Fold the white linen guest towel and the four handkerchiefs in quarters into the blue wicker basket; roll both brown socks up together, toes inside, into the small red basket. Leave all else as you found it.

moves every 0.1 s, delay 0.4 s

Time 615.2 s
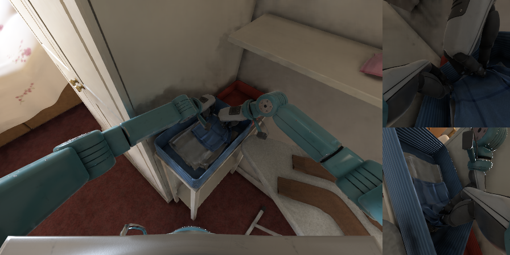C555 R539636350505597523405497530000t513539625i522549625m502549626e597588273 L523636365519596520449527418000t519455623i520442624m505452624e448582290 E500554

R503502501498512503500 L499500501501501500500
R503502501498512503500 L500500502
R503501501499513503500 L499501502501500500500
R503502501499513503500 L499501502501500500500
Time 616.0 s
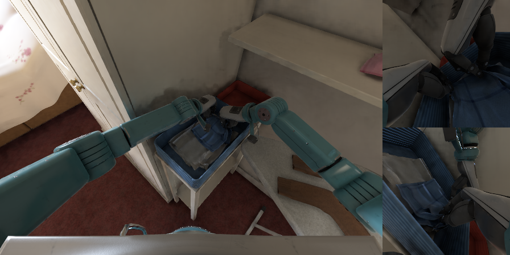C555 R539637350502598519420490559000t513539625i522549625m502549626e596592269 L524637365521595522448530420000t520455623i520442624m505452624e448583289 E500554

R504502500498513503500 L499502502501500500500
R504503501498513503500 L499502503501501500500
R504503501498513502500 L499501503501501500500
R504503501498513502500 L499501503
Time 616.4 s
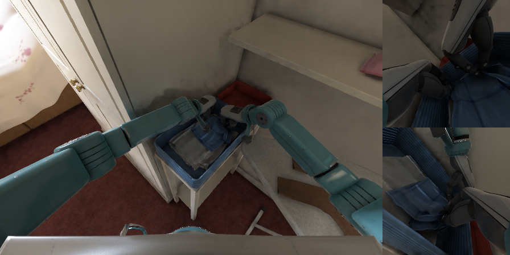C555 R539637351500599517432488573000t513540625i522549625m502550626e595595266 L525637366523595522448531421000t520455623i520442624m505452624e448583289 E500554

R505503501497513503500 L499501503501500500500
R505503501497513503500 L499501503
R506503502497513502500 L499502503501501500500
R506504502497513502500 L499502503
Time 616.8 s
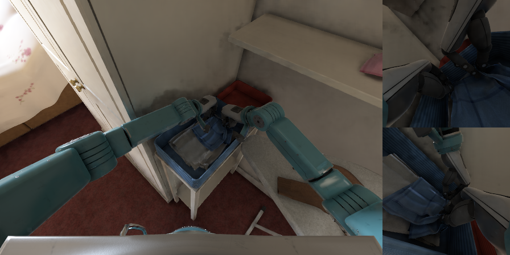C555 R540637352498599514447487584000t512540625i522549625m502550626e591597264 L525638366523594523447532422000t520455623i520442624m505452624e448583289 E500554

R506504502498513502500 L499502504501500500500
R506504502498512502500 L499502504502500500500
R506504502497512502500 L499502504
R506504502497512502500 L499502504501501501500
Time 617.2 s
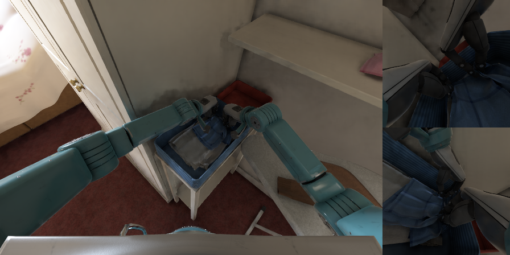C555 R541638353495599511464488592000t512540625i522549625m502550626e588600262 L526638367524594524446533423000t520455623i520442624m505452624e450582289 E500554

R506504501498510501500 L498502505
R506504500498508501500 L498501504
R505504500498506500500 L498501503
hold
